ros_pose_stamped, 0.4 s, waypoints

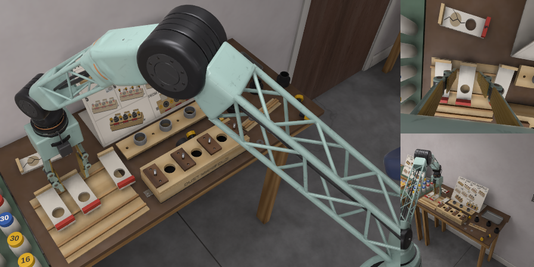R 860 435 59, 0 0 -100, 2 -100 0, 69. Camera 69 573 1117, 50 -40 -77, -61 -79 1
pose: {position: {x: 0.8596, y: 0.4350, z: 0.0592}, orientation: {x: -1.000, y: -0.010, z: 0.001, w: 0.000}}
gripper: {position: 0.0689}

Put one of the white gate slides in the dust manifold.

pose: {position: {x: 0.8597, y: 0.4345, z: 0.0393}, orientation: {x: -1.000, y: -0.010, z: -0.001, w: 0.001}}
